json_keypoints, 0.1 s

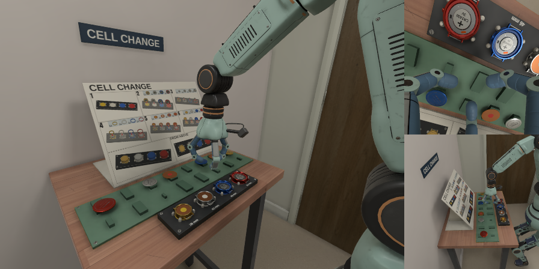R 371 11 913, 0 1 -100, 9 100 1, 45, tips 0 -30 132, 27 16 133, -27 15 133. Base. Camera 27 396 1179, 67 -67 -31, -70 -71 3
{"arm": {"points": [370.6, 10.0, 1033.4, 367.8, -20.9, 913.0, 373.7, 43.8, 913.8], "thumb": [0.0, -30.1, 132.4], "index": [26.5, 15.5, 132.6], "middle": [-26.6, 15.2, 132.7]}, "base": [0.0, 0.0, 0.000]}

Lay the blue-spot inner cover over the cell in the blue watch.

{"arm": {"points": [406.9, -36.0, 1035.3, 399.8, -67.5, 915.2, 415.9, -4.6, 915.3], "thumb": [0.0, -30.6, 132.4], "index": [26.4, 15.5, 132.7], "middle": [-26.4, 15.2, 132.8]}, "base": [-0.2, -0.1, 0.000]}
